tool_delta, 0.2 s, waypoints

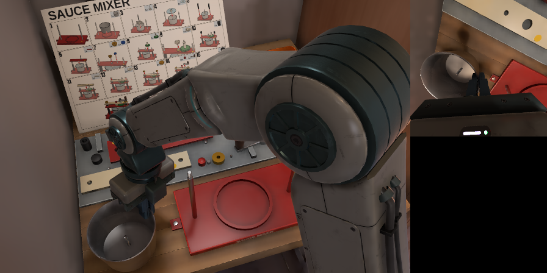R -138 651 354, -8 99 -10, 69 13 71, 4. Camera 1599, -3 77 64, 100 4 0

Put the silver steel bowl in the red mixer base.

R499496474500500500496
